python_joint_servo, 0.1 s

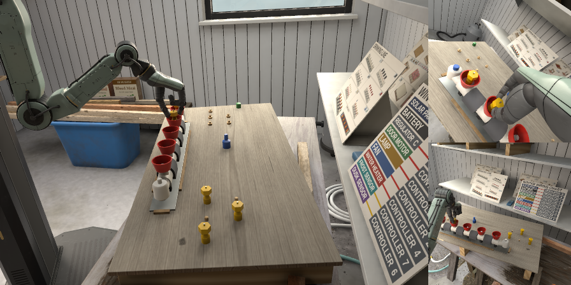R joints 1 -8 131 2 -84 -3, 496 23 851, 3 0 -100, 100 6 3, 13, tips 18 33 149, 21 76 150, 8 54 84, -13 50 75. Torso joints 620. Base. Camera 396 -1098 1264, 19 88 -44, 97 -24 -7
arm.servo_j([0.010, -0.140, 2.280, 0.040, -1.470, -0.057])
arm.gripper.move(0.013)
arm.move_thumb(0.018, 0.033, 0.149)
arm.move_index(0.021, 0.076, 0.150)
arm.move_middle(0.008, 0.054, 0.084)
arm.move_ring(-0.013, 0.050, 0.075)
torso.move(0.620)
base.move(0.000, 0.000, 0.000)

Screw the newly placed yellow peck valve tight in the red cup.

arm.gripper.move(0.016)
arm.move_thumb(0.013, 0.032, 0.149)
arm.move_index(0.026, 0.078, 0.150)
arm.move_middle(0.008, 0.054, 0.083)
